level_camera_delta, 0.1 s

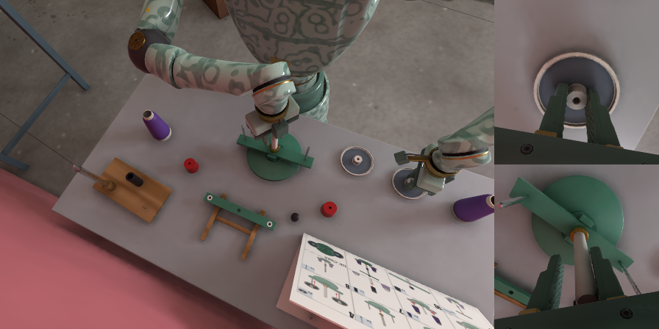R 17 616 317, 3 100 0, 89 -3 46, 31. L 388 731 225, -1 100 0, 41 0 91, 20. Base. Camera 748, -7 93 37, 100 8 0

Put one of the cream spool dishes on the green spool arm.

R498500500499447499499 L500500500500500500490 B500500500
